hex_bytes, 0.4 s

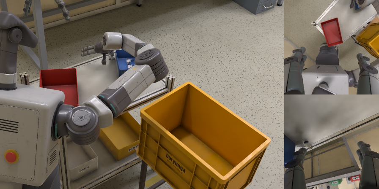R -134 1173 1551, -32 75 58, -95 -21 -25, 126, tips 0 -75 145, 12 74 147, -12 74 146. L -285 747 1202, 0 100 0, 99 0 -16, 126, tips 0 75 145, 12 -74 147, -12 -74 147. Camera 1879, 5 68 73, 100 -7 0

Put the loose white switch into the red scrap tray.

819802813800800800000800800800800800800800800800800800800800800800000800800800800800800800800800
